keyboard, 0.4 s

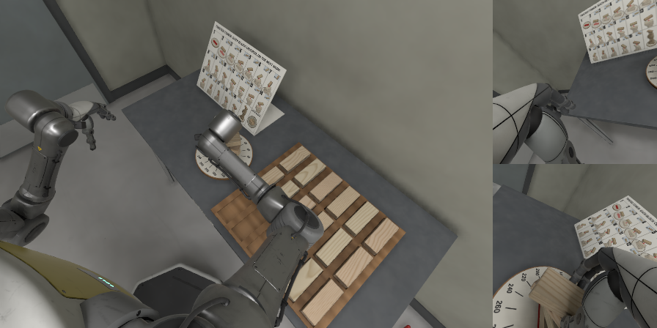R -88 757 565, 0 100 0, -16 0 99, 49, tips 13 17 134, 26 82 136, 7 83 135, -11 47 60. L -459 638 505, 0 100 -1, -11 -1 -99, 104, tips 9 10 133, 25 -112 135, 6 -113 135, -11 -113 131. Base. Camera 1587, 0 86 52, 100 -1 0

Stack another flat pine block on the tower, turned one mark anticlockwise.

R> z14 thumb -1 -8 0 index 0 9 0 middle 0 7 0 ring 0 -3 8
